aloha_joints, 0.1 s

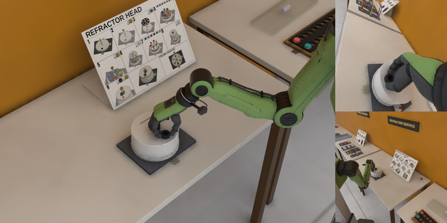R joints 19 -3 98 -79 -5, 577 -126 102, 0 0 -100, 100 9 0, 26, tips 14 26 124, 24 67 125, 6 67 125, -10 43 56. Torso joints 827. Base. Camera 548 982 1286, 2 -71 -70, -100 -3 1
[0.328, -0.058, 1.703, -1.386, -0.086, 0.27, 0.014, 0.026, 0.124, 0.024, 0.067, 0.125, 0.006, 0.067, 0.125, -0.010, 0.043, 0.056, 0.827, 0.000, 0.000, 0.000]

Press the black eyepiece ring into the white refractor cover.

[0.330, -0.058, 1.710, -1.396, -0.087, 0.32, 0.014, 0.023, 0.124, 0.024, 0.070, 0.125, 0.006, 0.070, 0.125, -0.010, 0.043, 0.056, 0.826, 0.000, 0.000, 0.000]
